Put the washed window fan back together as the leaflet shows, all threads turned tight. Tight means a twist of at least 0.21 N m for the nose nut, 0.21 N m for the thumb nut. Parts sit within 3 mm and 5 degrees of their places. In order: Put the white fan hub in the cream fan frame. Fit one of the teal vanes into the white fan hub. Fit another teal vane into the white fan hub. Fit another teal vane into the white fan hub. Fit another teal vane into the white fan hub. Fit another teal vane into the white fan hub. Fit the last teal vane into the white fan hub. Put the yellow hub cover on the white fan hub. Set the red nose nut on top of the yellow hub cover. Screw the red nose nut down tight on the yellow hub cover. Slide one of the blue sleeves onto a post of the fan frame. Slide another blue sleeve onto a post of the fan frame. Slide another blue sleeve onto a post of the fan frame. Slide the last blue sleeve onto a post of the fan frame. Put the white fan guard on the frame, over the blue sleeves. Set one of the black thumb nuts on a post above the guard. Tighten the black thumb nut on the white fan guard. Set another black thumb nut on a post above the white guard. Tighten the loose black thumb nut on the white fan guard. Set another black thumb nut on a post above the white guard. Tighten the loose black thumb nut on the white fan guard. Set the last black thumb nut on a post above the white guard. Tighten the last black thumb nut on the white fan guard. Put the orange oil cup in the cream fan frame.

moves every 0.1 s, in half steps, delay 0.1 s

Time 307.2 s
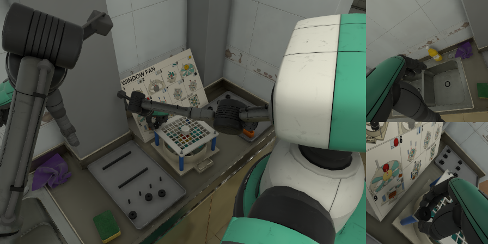C543 R473702460499600501562500578023t511526624i524563625m506564625r490543556l478542551e538645408 L443583334500600501587500451096t515512623i521394624m504394625r487393622l472396602e455591259

R502500499500418500500t501498500i500503500m500503500e593540537
R503500497500396500500t501497500i500503500m500503500
R503498495500388500500m500501500
R501498498500386500500i500503500r500499501l500499501
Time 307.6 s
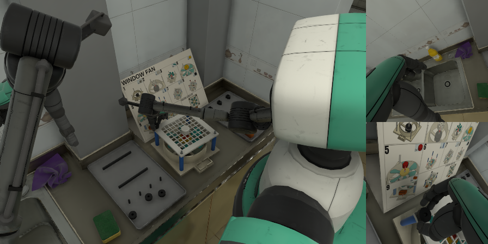C543 R473702461499600500517500598028t513523624i524566625m506568625r490543556l478542551e553651414 L443583334500600501587500451096t515512623i521394624m504394625r487393622l472396602e455591259

R501500498502386499500t501501500m500501500r500499502
R501500498501388502500t502501500r500498506l501498505e581468549
R499498498501388502500t502502500r500499504l501499503
R500498500501396502500r500497504l501499506
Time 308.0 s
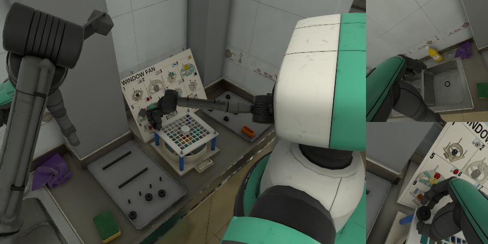C543 R474702460500600500432500573030t514523624i524569625m506569625r490541560l478540554e575646426 L443583334500600501587500451096t515512623i521394624m504394625r487393622l472396602e455591259

R501498502501408502500r500499505
R501498504498414501500l500499504
R499498504498416501500l500500502
R500498506501418502500i500499500r500500502l500500501
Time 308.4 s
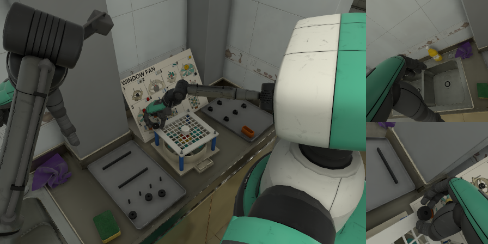C543 R474702460501600501401501513029t515524624i524569625m506569625r490540565l479539559e575640430 L444582334500600501587500451096t515512623i521394624m504394625r487393622l472396602e455591259

R499500504501416502500t500505500i500495500m501496500
R499500502500410500500
R498498499500418500500t500505500i500494500m500496500
R498498499501452502500t500502500i500500499m500496500
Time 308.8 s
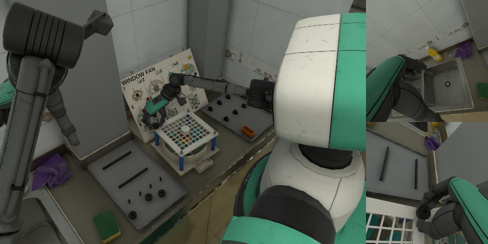C543 R474702461500600500409500460023t515528624i524567626m507566625r490540566l479539560e563639429 L444582334500600501587500451096t515512623i521394624m504394625r487393622l472396602e455591259

R499498498i500498499m499500500
Rt500509498i499496499m500498499r500501498l500500499
R501498502500512500500t500514496i499493499m500496498r500500497l501500497
R501500502499546498500t501516495i499493498m500495498
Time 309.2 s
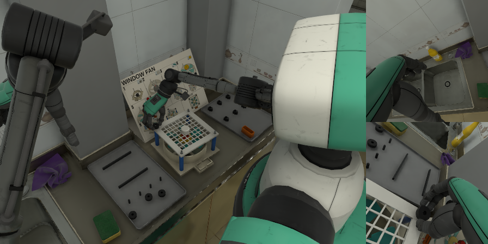C543 R474702460499600500419499442021t515528625i524564625m506565625r490540565l479539559e557637428 L444582334500600501587500451096t515512623i521394624m504394625r487393622l472396602e455591259

R500498500499578498500i499492498m500494498r500500497l501500497
R499498498500588500500r500500497
R499498498499586502500l500500498e568514503
R499498498499586502500r499500497l500500498e548520494
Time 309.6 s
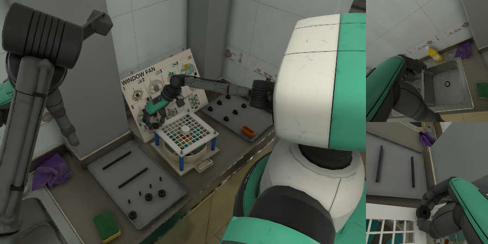C543 R474702460501600501401501484020t515529624i524564625m506564625r491540562l479539556e570640430 L443583334500600501587500451096t515512623i521394624m504394625r487393622l472396602e455591259

R499496498498588501500
R499496498498590501500r500501497l500501498
R498498499498596501500
R498498501498606499500
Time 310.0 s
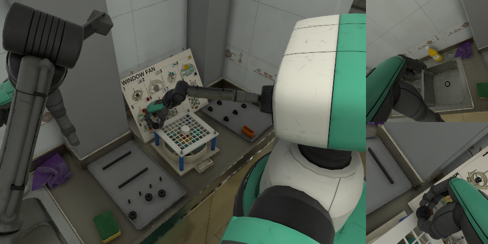C543 R474702460500600500415500553019t514529624i524563625m506564625r490540559l479540553e576646426 L443583334500600501587500451096t515512623i521394624m504394625r487393622l472396602e455591259

R499498502498612499500t504515496r500501498l500501498
R499498502499614498500
R499498502499614498500
R499498502499614496500r499502499l500501499
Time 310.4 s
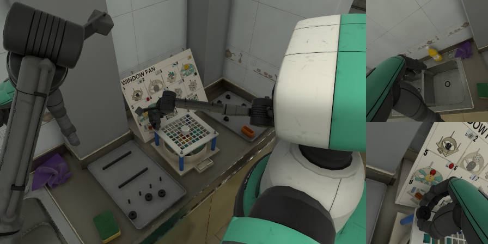C543 R473702460499600499469500595020t514528624i524563625m506564625r491541557l478541551e566652419 L444582334500600501587500451096t515512623i521394624m504394625r487393622l472396602e455591259

R501500502497614497500
R499500502497612497500t504515496i499495498m500496498
R500500500499580496500t502507499i499498500m500498500r500499500
R499500498499538496500t501500500i500501500m500501500l500499500
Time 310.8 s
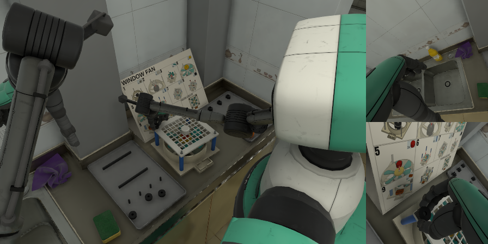C543 R473702460498600500548501588020t513527624i524561625m506563624r490543556l478542551e543649409 L444582334500600501587500451096t515512623i521394624m504394625r487393622l472396602e455591259

Rt501499500i500501500m500501500
R502500499499500498500t501498500i500502500m500502500
R502500499499470498500t501498500i500503500m500502500e536518516
R502500499500428500500t501497500i500504500m500503500
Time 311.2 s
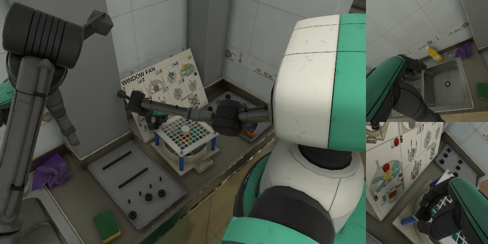C543 R473702460499600500562500579024t513525625i524563625m506565625r490542556l478541551e537645407 L444583334500600501587500451096t515512623i521394624m504394625r487393622l472396602e455591259

R501500498500400500500
R503498497502390499500m500501500
R503498497502386499500t501500500i500502500m500501500r500500502l501498502e611504548
R501500496500386500500t501501500i500502500r500499506l501499505
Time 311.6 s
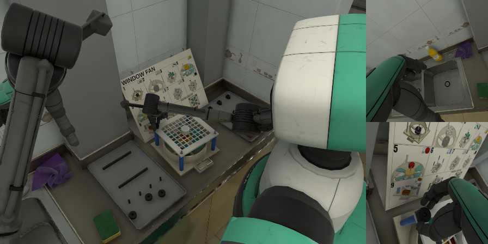C543 R473702461499600501503499600030t514523625i524567625m506568625r490542556l478541551e557653415 L443583334500600501587500451096t515512623i521394624m504394625r487393622l472396602e455591259

R501498496500386500500r500499505l501499504
R501500498500386500500
R500498500501394502500r500500502l500500503
R500498500499404502500r500500502e522456537
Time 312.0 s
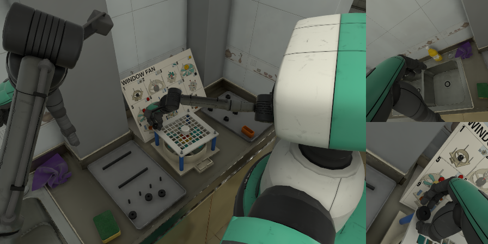C543 R473702460501600500428500570030t514523625i524569625m506569625r490541561l478540555e574648424 L443583334500600501587500451096t515512623i521394624m504394625r487393622l472396602e455591259

R501498502499412502500r500500502l500500503
R502498506501414502500r500500502
R499500504500414500500r500500502
R499500502500412500500t501506499i500496500m500496500r500500503l501500501
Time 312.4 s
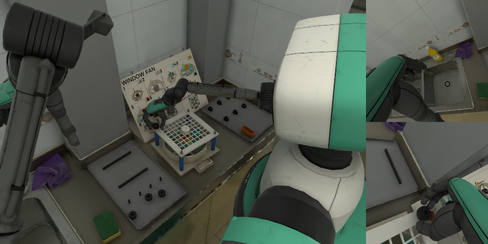C543 R474702460501600501400500502030t514523625i524569625m506569625r490540564l478539558e573641430 L444582334500600501587500451096t515512623i521394624m504394625r487393622l472396602e455591259

R498498501501410502500t501506499r500500502
R498498501501414502500t500505500i500496500m500496500
R498498499501444502500t500500501i500501500m500496500
Rt500501500i499499500m500499500
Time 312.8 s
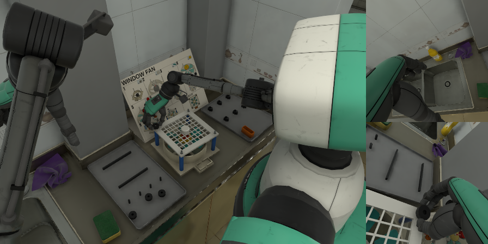C543 R473702460499600500417499444023t515527625i524566625m506565625r490540566l479539559e556637428 L443583334500600501587500451096t515512623i521394624m504394625r487393622l472396602e455591259

Rt500508498i499497499m500498499r500500498l500500499
R502500501499508498500t500514496i499493498m500496498r500500497l500500497
R501500502499538498500t500514496m500495498
R501500502500572500500t501514496i499493499m500493498r500500497l501500497
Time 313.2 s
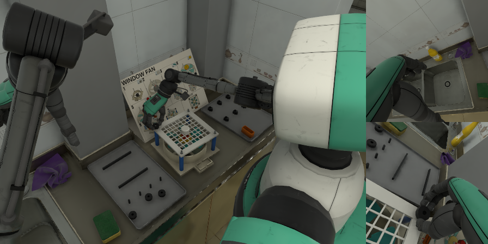C543 R473702460500600500416500446021t516528624i524564625m506564625r490540564l479540557e559638428 L444582334500600501587500451096t515512623i521394624m504394625r487393622l472396602e455591259

R502498499500588500500r500500497
R501498498498588501500l501501498
R499498498498586501500i499493498r500500497l500500498
R499498496498586501500
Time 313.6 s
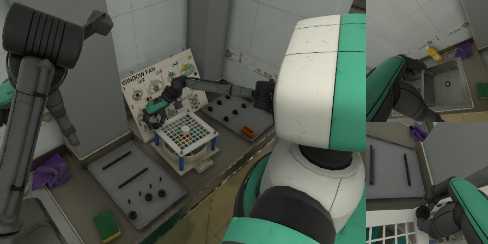C543 R474702460500600500400500504020t515529624i524564625m506564625r490540561l479540555e575641430 L444582334500600501587500451096t515512623i521394624m504394625r487393622l472396602e455591259

R499498496498586501500r500501497l500500498
R499498498498590501500
R500498500500602500500
R498498501499610498500t504513497m499493497r499501498l500501499
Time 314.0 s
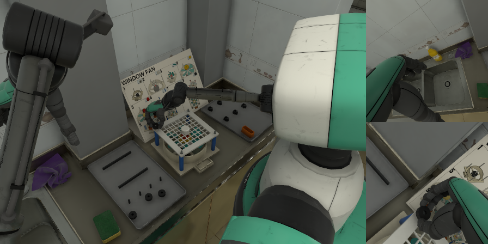C543 R474702460499600499423500563020t514529624i524564625m506564625r490541558l479540552e575646426 L443583334500600501587500451096t515512623i521394624m504394625r487393622l472396602e455591259

R498498501499614498500
R498500501499614498500
R499500502498614499500
R501500502497614497500t504515496m500495498r500501499l500501499
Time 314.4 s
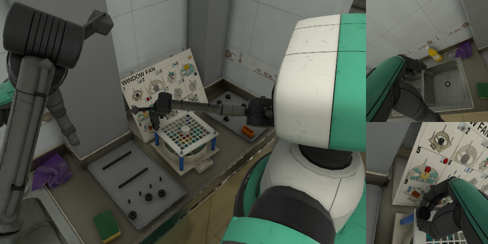C543 R473702460498600500493500600020t514528624i524563625m506563625r490542556l478541552e558652416 L444582334500600501587500451096t515512623i521394624m504394625r487393622l472396602e455591259

R499500502497614497500
R498500501499592496500
R499500498499550496500
hold
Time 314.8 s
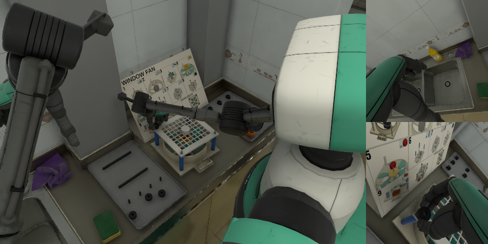C543 R473702460499600500560501580020t513528624i524562625m506563625r490543556l478542551e538645408 L443582333500600501587500451096t515512623i521394624m504394625r487393622l472396602e455591259

R500500500499502498500t506515496r500501500
hold
Rt503508498i499497499m500497499
Rt500501500i500499500m500499500r500499500
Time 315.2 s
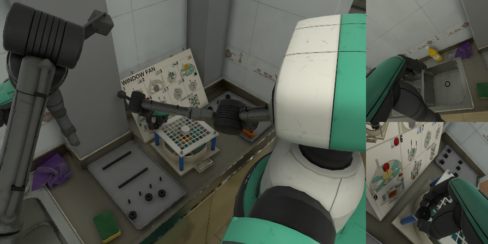C543 R474702460499600501562500579020t514528624i524563625m506563625r490543556l478542551e538645408 L444582334500600501587500451096t515512623i521394624m504394625r487393622l472396602e455591259

Rt499499500i500501500m500501500
R500502500498502499500t500499500i500502500m500502500
R500502500498482499500t500499500i500503500m500503500
R500500500500440500500t501498500i500503500m500503500e569534527
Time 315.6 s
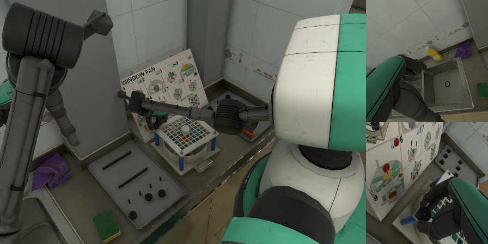C543 R473702460499600501562500578023t513525625i524564625m505565625r490542556l478542551e537645408 L443582334500600501587500451096t515512623i521394624m504394625r487393622l472396602e455591259

R501498498500406500500t501497500i500503500m500503500
R505498496500392500500m500501500
R505498496502388499500t500499500
R503500497502386499500t500501500i500501500m500501500r500499502l500499501e603490550
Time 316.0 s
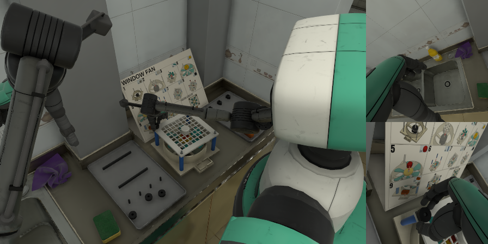C543 R473702461499600500499500600030t514523625i523567625m505568625r490542556l478542551e561652417 L443582334500600501587500451096t515512623i521394624m504394625r487393622l472396602e455591259

R499500496500386500500t501501500i500501500m501501500r500499506l501498505
R499500498500386500500r500499505l501497505
R502498499501392502500i500501500l501499506
R502498499501402502500r500498503
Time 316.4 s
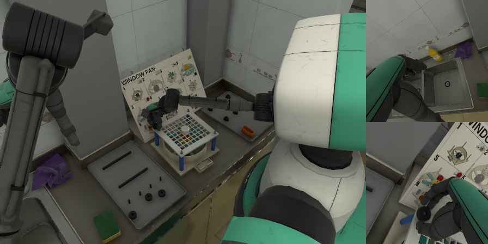C543 R473703460501600500426500567030t514523625i524568625m506569625r490541561l479539555e576645427 L443583334500600501587500451096t515512623i521394624m504394625r487393622l472396602e455591259

R501498502499410502500t500501500r500498503e505460530
R501498504498414501500r500499503l500500502
R500498506501416502500
R499500504501416502500t500504500i500498501m500498501r500501502
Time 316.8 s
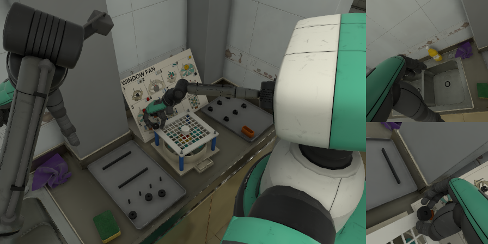C543 R474702460501600500400501507029t515524625i524569625m506569625r490539564l479539559e574640431 L444582334500600501587500451096t515512623i521394624m504394625r487393622l472396602e455591259

R499500502500414500500t500506500i500496501m500496501
R498498501500410500500t500506500i500495500m500495500
R498498499501430502500t500505500i500493500m500494500
R499498498501466502500t500502499i500497499m500499499
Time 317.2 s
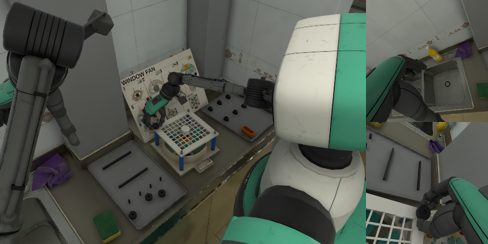C543 R474702460500600500411500454023t515528625i524566626m506566626r490540566l478539559e561638429 L444582334500600501587500451096t515512623i521394624m504394625r487393622l472396602e455591259

Rt500509498i500496499m500498499r500500499l500500499
Rt501515496i499495498m500496498r500500497l500500497
R500498500500526500500t501517495i499493498m500494498l501500497
R500498500499562498500r500500497
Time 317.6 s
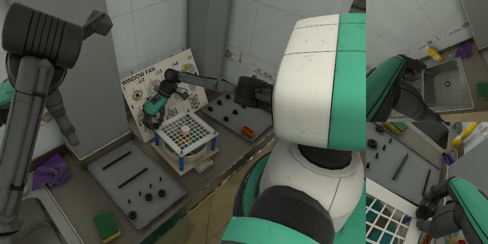C543 R473702460499600500418499443021t515528625i524564626m506564625r490540564l478539558e558637428 L443583334500600501587500451096t515512623i521394624m504394625r487393622l472396602e455591259

R500498500500584500500t501517495i499492498m499493497r500500497l501501498
R499498498500588500500l501501498
R499496498498586501500t502516496r500500497l500500498e560520497
R499496498498586501500r500500497l500500498
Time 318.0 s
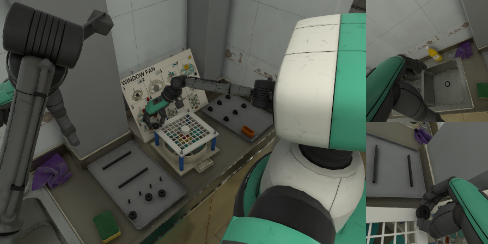C543 R474703460501600501400501498019t514529624i524564626m506564625r490540561l479540555e574641430 L444582334500600501587500451096t515512623i521394624m504394625r487393622l472396602e455591259

R499496498498586501500
R499496498498588501500r500501498l500501498
R498496499498598501500
R498498501500608500500
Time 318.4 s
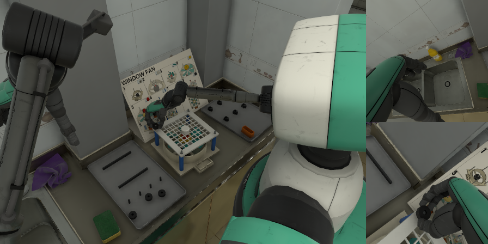C543 R474703460500600499418500558019t513529625i524564626m506564625r491540558l479541552e576646426 L443582334500600501587500451096t515512623i521394624m504394625r487393622l472396602e455591259

R499498502500612500500t504516495r499501499l500501499
R499498502499614498500
R499498502499614496500
R499498502499614496500t505517495i498493498m500494498r500501499
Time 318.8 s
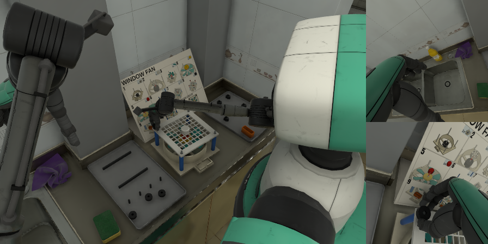C543 R473702460498600500485500599019t513528625i524563626m506563625r490541557l478542551e560653416 L444582334500600501587500451096t515512623i521394624m504394625r487393622l472396602e455591259

R499500502499612498500
R501500502498604499500
R500498500497568497500
R500498500499528496500
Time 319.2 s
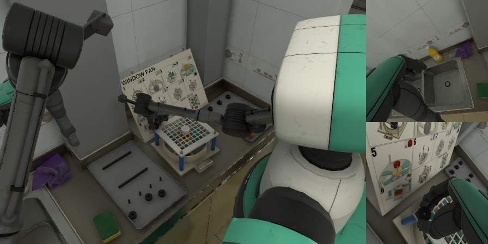C543 R473702460498600500551501586020t513527625i523562625m506563625r490542556l478542551e542648409 L444582334500600501587500451096t515512623i521394624m504394625r487393622l472396602e455591259

hold
hold
R500500500t505514497i499495499m500496499r500501500
R500500500t502505499i500498500m500498500
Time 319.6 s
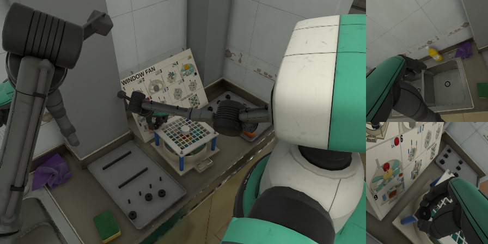C543 R473702460499600501561500579020t513528625i523562625m506563625r490542556l478542551e538646408 L444582334500600501587500451096t515512623i521394624m504394625r487393622l472396602e455591259

R500500500498502499500t500499500i500501500m500501500r500499500
R500500500498496499500t500499500r500499500
R500500500499460498500t500499500i500502500m500502500e545522518
R501500498500420500500t501498500i500503500m500502500
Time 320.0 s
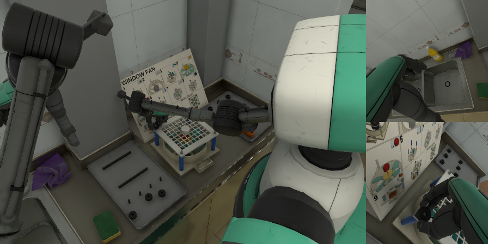C543 R473702460499600500558500581023t513525625i523563626m506565625r490542556l478542551e541647409 L443583334500600501587500451096t515512623i521394624m504394625r487393622l472396602e455591259

R505500496500400500500t501496500i500506500m500504500r500500501l500500501
R505498496500396500500t501498500r500500503l501498503
R503498497502396499500t501500500r500499504l500499503
R501500498502396499500m501501500r500499507l500498505e591486546
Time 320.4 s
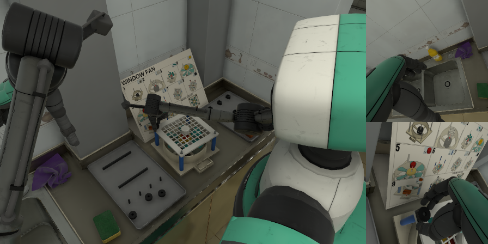C543 R473702460499600500500500600031t514522625i523569626m506568626r490541558l478541552e558653415 L444583334500600501587500451096t515512623i521394624m504394625r487393622l472396602e455591259

R499500498500396500500r500499505l500499503
R500500500500396500500t501501500r500500504l500500503
R502500499500400500500r500500502l501500502
R502500501500404500500r500500502
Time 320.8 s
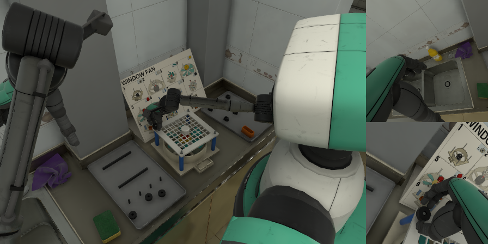C543 R473702460500600501425500566030t515524625i523570626m507569626r490540564l478540557e576647426 L443583334500600501587500451096t515512623i521394624m504394625r487393622l472396602e455591259

R501498502501408502500
R501498504499412502500l500500501
R501500504500414500500t500507500i500494500m500494500
R499500504500410500500
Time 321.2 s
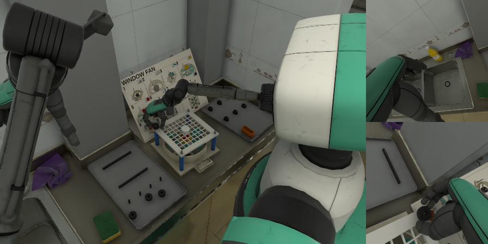C543 R474703460500600501400500506030t515524625i523569626m507569626r490540566l479540559e574641430 L444583334500600501587500451096t515512623i521394624m504394625r487393622l472396602e455591259

R499498502498418501500t500507500i500494500m500494500
R498498499499452502500t500504499i500497499m500498499
R499498498t501516495i499491497m499494497r500500498l500500499
Rt502529489i498487496m499489495r500500497l500500497
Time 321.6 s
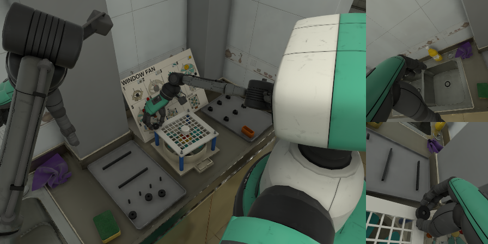C543 R473702460499600500408499461022t515527625i524564626m507564626r490540566l479540559e564640429 L443583334500600501587500451096t515512623i521394624m504394625r487393622l472396602e455591259

R500498500500512500500t503534485i498485495m499486494l501500497
R500498500500546500500r500500497
R499496498500578500500t504533486i497483494m500485493r500500497l501501498
R499496496498592501500i497483494l500500498e557532487
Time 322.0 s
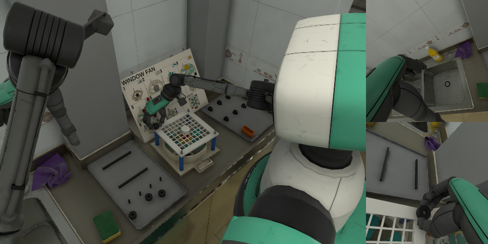C543 R474703460500600500402500482018t515531624i524564625m506564625r490540562l479540556e572641429 L443583334500600501587500451096t515512623i521394624m504394625r487393622l472396602e455591259

R498496499498596501500m500484493r500500497l500500498e533552465
R498496501498598501500l500500498
R498496501500598500500r500501497l500501498
R498496501500584500500
